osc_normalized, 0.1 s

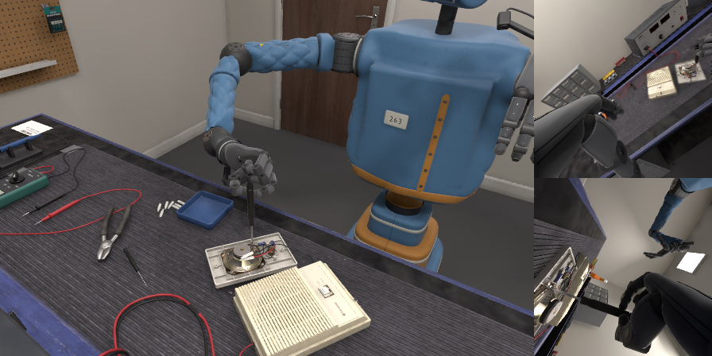R 653 -178 139, 88 46 -6, -44 87 23, 0, tips 17 34 108, 25 55 109, 6 45 64, -14 43 56. L 438 201 280, 0 0 -100, -100 0 0, 96, tips 17 13 122, 29 -106 123, 6 -107 125, -18 -107 121. Camera 1105 159 548, -69 -46 -55, -55 83 0

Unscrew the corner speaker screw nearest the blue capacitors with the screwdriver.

[-0.003, 0.000, -0.002, -0.007, -0.008, 0.107, 1.00, 0.000, 0.000, 0.000, 0.000, 0.000, 0.000, 0.000, 0.000, 0.000, 0.000, 0.000, 0.000, 0.000, 0.000, 0.000, 0.000, 0.000, 0.000, -1.00, 0.000, 0.000, 0.000, 0.000, 0.000, 0.000, 0.000, 0.000, 0.000, 0.000, 0.000, 0.000]
